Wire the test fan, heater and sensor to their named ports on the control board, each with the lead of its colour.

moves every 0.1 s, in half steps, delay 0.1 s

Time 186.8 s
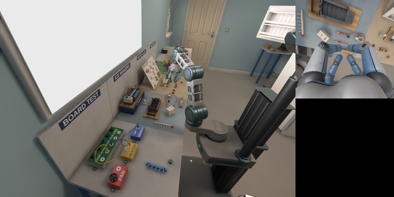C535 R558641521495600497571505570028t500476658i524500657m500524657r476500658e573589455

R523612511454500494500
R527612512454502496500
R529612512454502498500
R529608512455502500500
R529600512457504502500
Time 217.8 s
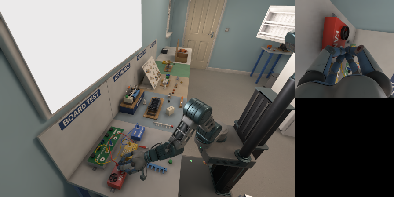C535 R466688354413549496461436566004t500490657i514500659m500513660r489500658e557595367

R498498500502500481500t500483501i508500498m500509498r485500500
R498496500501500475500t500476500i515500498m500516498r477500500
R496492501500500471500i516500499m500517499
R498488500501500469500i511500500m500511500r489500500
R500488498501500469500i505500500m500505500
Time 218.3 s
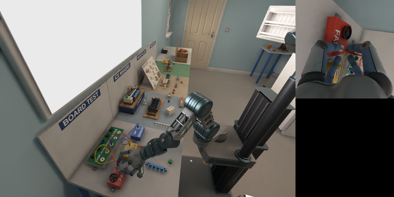C535 R466687354425566497449444566039t500469657i528500657m500528658r468500658e559591373

R498486498502500471500t500498501r500500499
R497486503501500475500t500501501r501500500
R498486500499500480500t500502500
R500490500501500485500t500502500r501500500
R500492500t500502500r501500500
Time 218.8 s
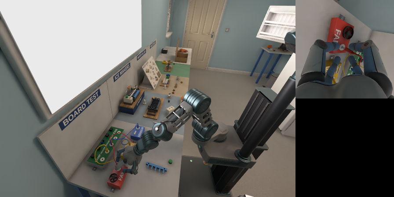C535 R466683354443582498437457565044t500467658i531500657m500530658r467500658e558590379

R500496500500500498500r501500500
hold
Rr501500500
Rt500501500r502500500
Rr501500500
Rr501500500
R496500499502500498500t500506500i495500500m500494500r505500500
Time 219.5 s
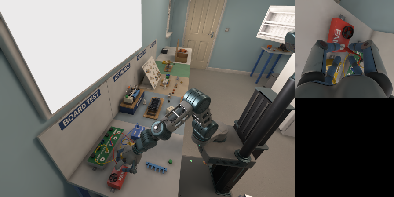C535 R466683354443582498437458565042t500470658i531500657m500530658r469500657e558590379

R483494496504500491500
R472488492507502486500t500506500i495500500r505500500
R478490495t500506500i495500500m500494500r505500500
R491496498t500506500i495500500m500494500r505500500
R498498500500500500500t500506500i495500500m500494500r505500500
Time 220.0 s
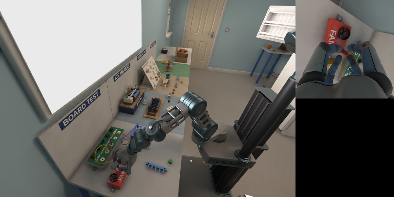C535 R462681352449586501434460564024t500479658i523500658m500522658r476500657e554593377

Rt500506500i495500500m500494500r505500500
Rt500506500i495500500m500494500r505500500
Rt500506500i495500500m500494500r505500500
Rt500506500i495500500m500494500r505500500
Rt500501499i495500500m500499499r505500500
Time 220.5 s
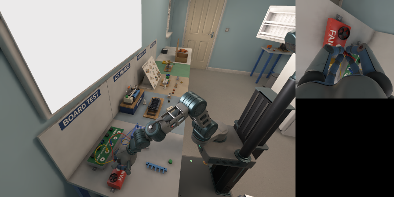C535 R462681352449586501434460564011t500486659i516500658m500516659r484500658e554593377

Ri495500500r505500500
Ri499500500r505500500
Rt500508497i492500496m500488495r508500496
Ri492500495
hold
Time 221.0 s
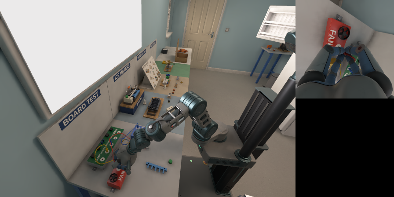C535 R462681352449586501434460564008t500488657i514500658m500515658r487500658e554593377

hold
hold
R503502503497500505500
R505504505494500510500
R505508503494500508500
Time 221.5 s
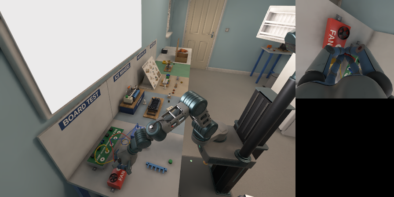C535 R463681353446584500436459565007t500489657i514500657m500515658r487500657e555592378

R502514502
R500520500
R500528502
R500532500
R500530500
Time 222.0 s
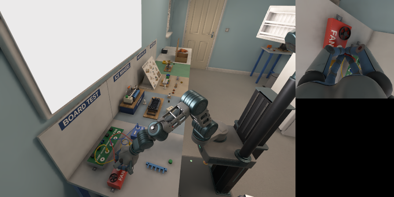C535 R463683353444583498437459566007t500489657i513500657m500515658r488500657e555592378

hold
hold
hold
R498534500
R498540500
R500544500
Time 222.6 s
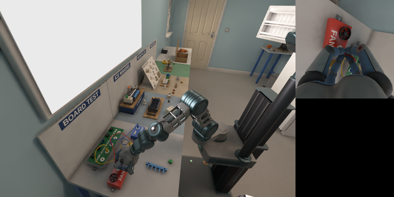C535 R463684353443582498438458566007t500490657i514500657m500516658r488500657e555592378

R498546500
R496542499
R498522500
R496512501t500506497i491500496m500485493r507500496
R498502500i489500496m500484493r509500496
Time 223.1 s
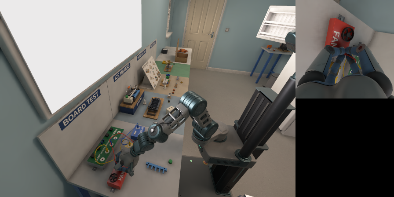C535 R463687353444583498437459566009t500490657i514500657m500518659r488500657e554593377

R496498501t500507497i488500495m500483492r510500495
R496498501
R498498500t500505498i493500497m500488495r506500497
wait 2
Rm500488494
Rt500501498i497500497m500492495r502500498
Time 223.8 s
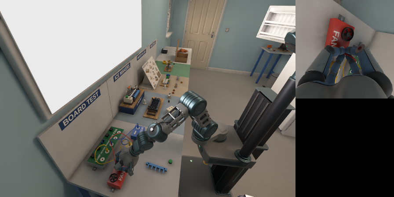C535 R463686353445584498436460565008t500489658i513500657m500517659r487500657e554593378

Rt500493499i504500499m500500497r495500499
Rt500488500i509500500m500506498r490500500
R498500500t500488501i510500501m500508499r490500501
Rt500493501m500508500
Rm500504501
Rr499500500
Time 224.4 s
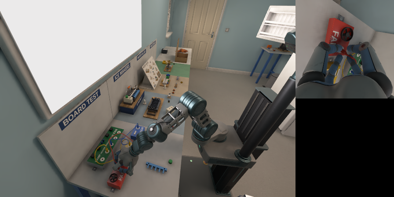C535 R463686353445584498436459565028t500476658i523500657m500523657r477500657e554593378

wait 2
R502498500m500499500
R511486502
R521470503
R532458507500500498500
R542452513501500494500
R551452534503500477500
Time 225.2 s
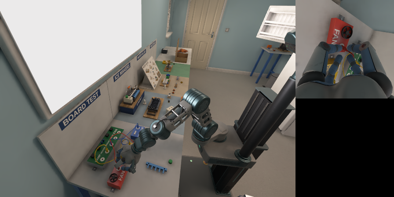C535 R468679354446584498436460566028t500476658i524500657m500523658r476500657e562588381

R560458558503502458500
R557472579503502448500
R553488590502500446500m500501500
R548502596502500444500
R545512600502502444500
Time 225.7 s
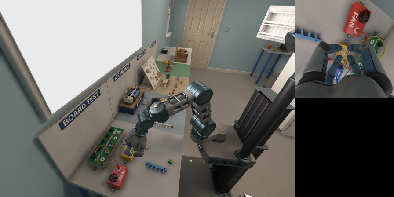C535 R484672372481598500426486565028t500476658i524500657m500523658r476500657e560586393

R541520601502502446500
R541528597502500446500
R538540584503500448500
R532548567502502456500
R523546540502502471500
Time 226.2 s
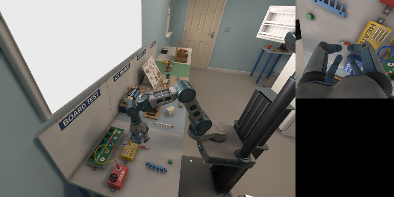C535 R496679396529596502427520566028t500476658i524500657m500524658r476500657e544594403

R517538519501500485500
R507522505
hold
R500500500
hold
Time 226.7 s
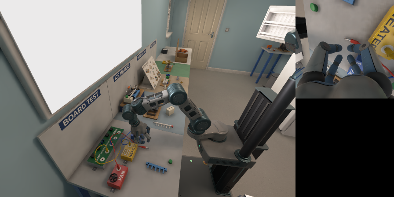C535 R499686400538592503430527566028t500476658i524500657m500524658r476500657e540597404

hold
hold
R499514488
R499530478500498502500
R501538477
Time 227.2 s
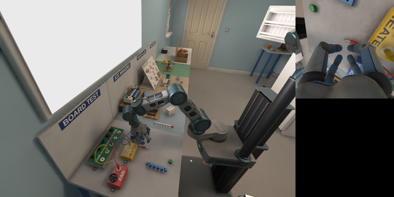C535 R499689398537593503429526566028t500476658i524500657m500524658r476500657e540598403

R501538485499498504500
R500534492
R501526496
R502520498
R502516500
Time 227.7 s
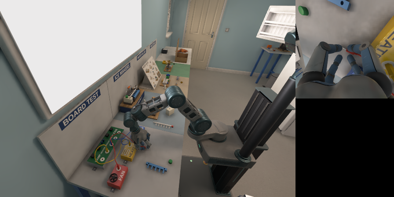C535 R499697395536593503428525565028t500476658i524500657m500524658r476500657e538600401

R502510500
hold
hold
hold
hold
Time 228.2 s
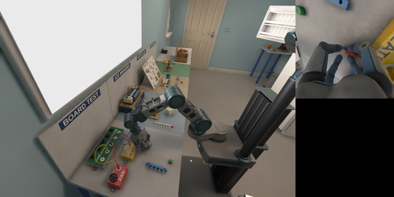C535 R499699395536593503428525565028t500476658i524500657m500524657r476500657e537600401

hold
hold
R496500501t500505500i495500500m500495500r504500500
R494502501
Rt500506500i495500500m500495500r505500500
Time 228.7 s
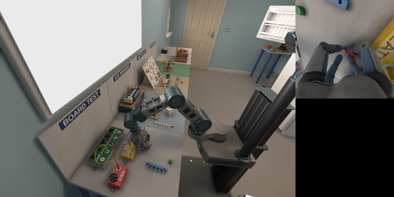C535 R499699395536593503428525565022t500480658i521500658m500521658r479500657e537601401

Rt500506500i501500500m500500499r505500500
Rt500506500i501500500m500501500r505500500
Rt500506500r505500501
Rt500506500r505500500
R500500500t500506500r505500500
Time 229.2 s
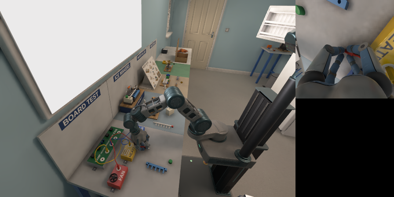C535 R499699395536593503428525565013t500489658i521500658m500521658r486500658e537601401

Rt500506500r506500500
Rt500501499r506500500
Rr507500499
Rt500511494i488500494m500488494r513500492
R500500500t500525485i468500480m500467480r533500475
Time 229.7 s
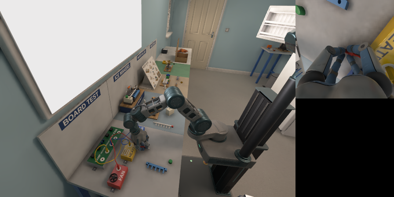C535 R499699395536593503428525565011t500490658i520500657m500520657r489500659e537601401

R500498500t500536473i454500463m500454462r546500455
R500496500t500531477i464500472m500464472r541500463
R500494500t500527481i468500477m500469477r537500469
R500492500
R502490500
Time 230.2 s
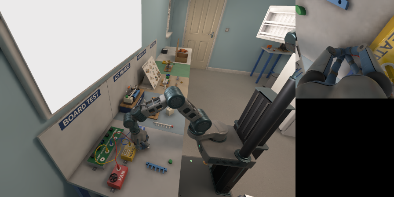C535 R499698395536593503428525565001t500493657i514500655m500513654r491500658e537600401

R502486500
R504480499
R506472501
R506470501
R504480499
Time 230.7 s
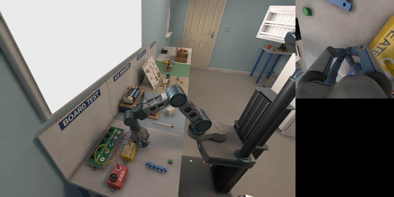C535 R500692395536593503428525565001t500493657i514500655m500513654r491500658e540597401

hold
R500498500
hold
hold
hold
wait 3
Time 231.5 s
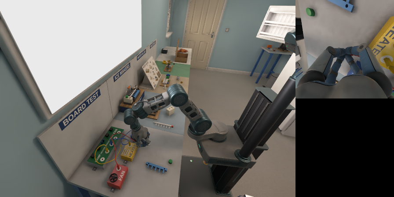C535 R500691395536593503428525565001t500493657i514500655m500513654r491500658e541597401

R498476502494496508500
R495450505487490515500
R492434510483488522500t500528479i466500474m500467474r539500466
R486434511479488525500t500531476i462500469m500463469r543500460
R479436517479486525500t500534472i459500464m500460464r546500454
